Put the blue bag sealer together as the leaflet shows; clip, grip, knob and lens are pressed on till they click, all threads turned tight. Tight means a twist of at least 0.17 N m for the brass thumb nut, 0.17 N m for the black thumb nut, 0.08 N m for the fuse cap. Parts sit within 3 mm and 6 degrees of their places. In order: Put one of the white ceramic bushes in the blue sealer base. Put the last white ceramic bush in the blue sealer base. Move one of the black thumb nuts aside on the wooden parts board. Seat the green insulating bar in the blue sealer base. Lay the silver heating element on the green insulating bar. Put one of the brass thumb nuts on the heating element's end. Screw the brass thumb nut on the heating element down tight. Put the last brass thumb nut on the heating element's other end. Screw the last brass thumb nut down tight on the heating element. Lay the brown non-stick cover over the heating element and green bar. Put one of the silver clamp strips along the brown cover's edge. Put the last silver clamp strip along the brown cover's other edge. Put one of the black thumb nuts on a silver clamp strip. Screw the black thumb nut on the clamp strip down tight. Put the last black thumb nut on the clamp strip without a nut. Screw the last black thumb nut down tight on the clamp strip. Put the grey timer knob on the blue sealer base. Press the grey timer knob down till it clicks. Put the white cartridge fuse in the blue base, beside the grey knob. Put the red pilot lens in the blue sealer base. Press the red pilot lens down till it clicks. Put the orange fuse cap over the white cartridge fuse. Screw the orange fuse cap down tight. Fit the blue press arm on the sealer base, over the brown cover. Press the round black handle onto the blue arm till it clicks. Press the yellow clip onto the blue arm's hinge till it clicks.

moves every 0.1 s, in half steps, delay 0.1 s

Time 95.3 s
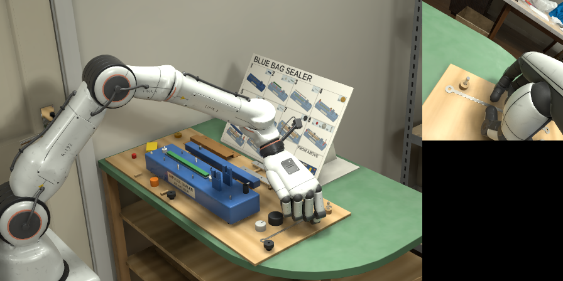C526 R548739610509599504553499415003t525549655i526583656m509562595r486559584l469558576e438630591

Rm500500503r500500505l500501504
Rm499500503r500500503l501500502
Rm499500503r500499504l501500502
Rm500500503r500499502
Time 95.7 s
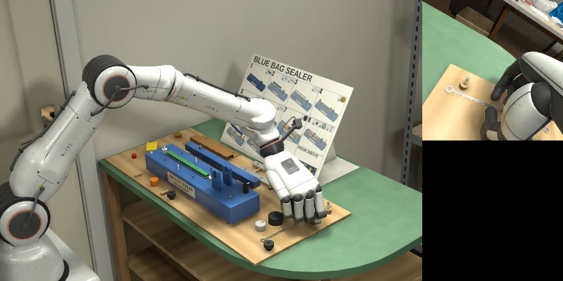C526 R548739610509599504553499415005t524548655i525585656m509562600r486558591l469557582e438630591

Rm500500503r500499502l500499502
Rm500500503
R499492499m500500503
R497482497l501500501
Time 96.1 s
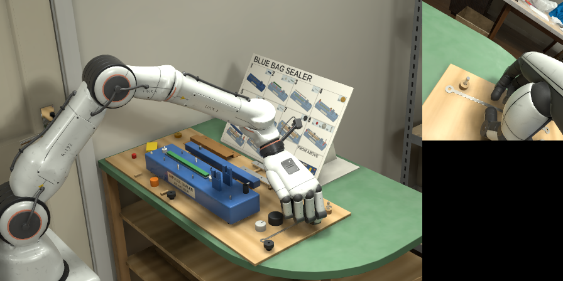C526 R548739610509599504553499415005t524548655i525586656m509562604r486557594l469556584e437630591

R489466491
R476452484
R474452481
R479468484
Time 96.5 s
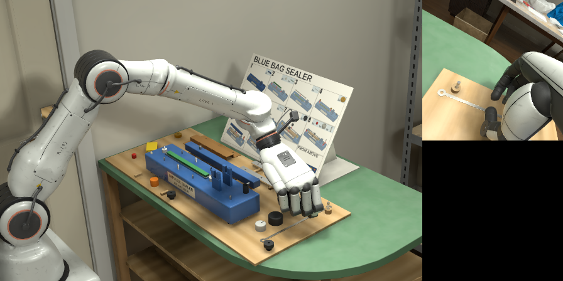C526 R545731607510599504553499415005t524548655i525586656m509562605r486557594l470556585e434626589

R489490491499502501500
R494506497
R497510500
hold
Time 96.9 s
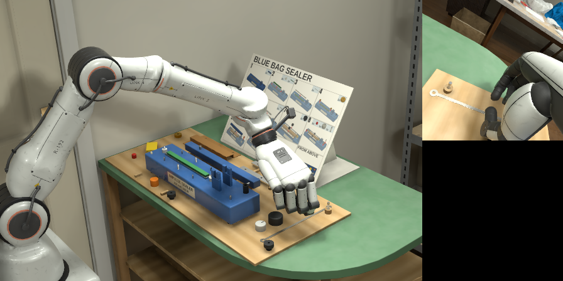C526 R543730606509600504552498415005t524548655i525586656m509562605r486557594l470556585e431624587

hold
hold
hold
R500514500
R500528500
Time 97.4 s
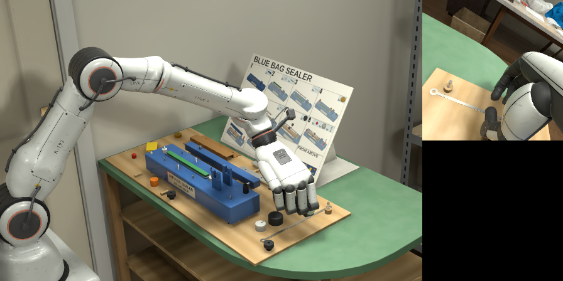C526 R543731606509600504552498415005t524548655i525586656m509562605r486557594l470556585e431624587

R499532499
R499526499
R499520499
R499514499
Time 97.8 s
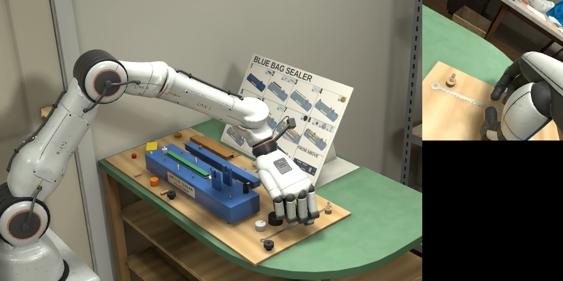C526 R543738606509600504552498415005t524548655i525586656m509562605r486557594l470556585e434626589

R499508499
R499506499
hold
hold
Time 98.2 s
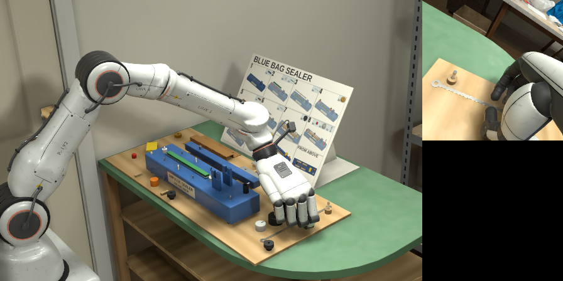C526 R543739606509600504552498415004t524548654i525586656m509562605r486557594l470556585e435626589

Rt500502500i500497500
Rt500505500i500495500
hold
Ri501495500
Rt500503500i501495500
